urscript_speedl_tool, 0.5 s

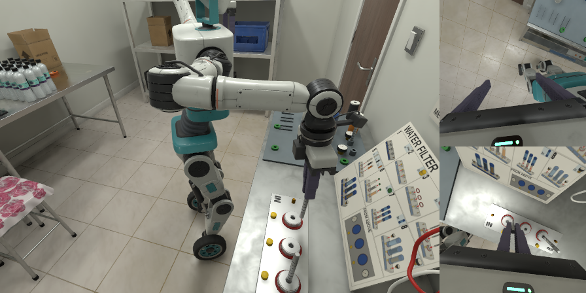R 214 448 404, 10 99 0, -4 1 -100, 10. L 38 257 1310, 0 100 0, 20 0 -98, 128. Base. Camera 633, -2 59 80, 100 3 0

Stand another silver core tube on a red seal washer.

speedl(in_tool([-0.069, 0.124, 0.022, 0.00, 0.00, 0.00]), a=5) # right
rq_move(254) # right
speedl(in_tool([0.000, 0.000, 0.000, 0.00, 0.00, 0.00]), a=5) # left
rq_move(0) # left
set_base([0.000, 0.000, 0.000])
